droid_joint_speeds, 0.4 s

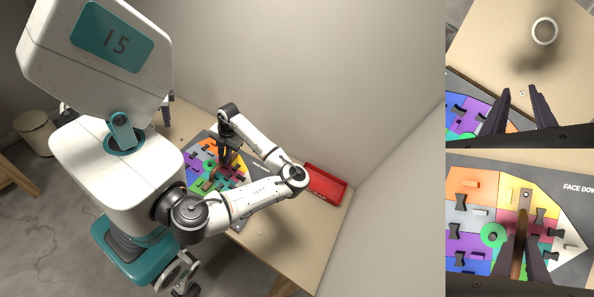R joints 82 28 -80 109 -94 98 77, 399 -81 100, -1 0 -100, 6 -100 0, 20. L joints 105 59 -99 122 99 -89 18, 380 241 137, 0 0 -100, 69 72 0, 36. Torso joints 389. Base. Camera -92 -421 882, 52 38 -76, 63 -78 5

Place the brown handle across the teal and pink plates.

[-0.03, 0.00, -0.03, 0.00, -0.04, -0.03, -0.01, 1.00, 0.00, 0.00, 0.00, 0.00, 0.00, 0.00, 0.00, 0.72, 0.000, 0.000, 0.000, 0.000]
